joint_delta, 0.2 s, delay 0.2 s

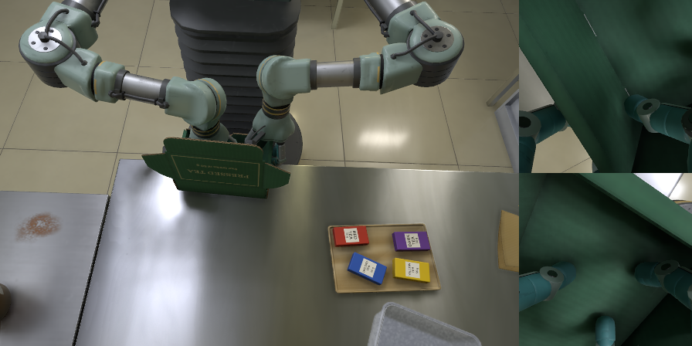R joints 85 19 -98 103 -127 98 57, 452 -41 18, 0 0 -100, -100 5 0, 55, tips 0 -36 147, 31 18 147, -31 18 147. L joints 88 31 -104 123 -140 93 -26, 434 100 25, 21 -3 -98, -6 -100 2, 23, tips 0 26 146, 13 -10 143, -12 -10 143. Torso joints 358. Base. Camera 867 74 789, -45 0 -89, -4 100 2

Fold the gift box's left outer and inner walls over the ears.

R488502497500491489506504t500499500i498502501m496502501 L464570540518519417475481t500482493i493508496m507509495 B500500500
